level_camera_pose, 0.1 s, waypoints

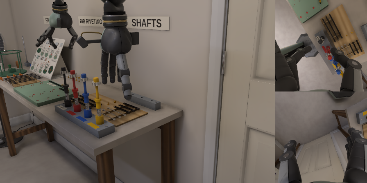R -56 190 634, 0 100 0, -33 0 94, 126, tips 0 -75 145, 23 74 147, 0 74 147, -23 74 147. L -332 147 1114, -12 96 24, 99 10 12, 48, tips 0 34 145, 23 -103 129, 0 -32 147, -23 -99 132. Base. Camera 465, -1 32 95, 100 4 0
R486548408500600500467500594126t500500500i500500500m500500500r500500500 L417537528488596524599510512048t500500500i500500500m500500500r500500500 B500500500

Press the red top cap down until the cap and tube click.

L415538532488596525599510512049t500501500m500499500r500498498
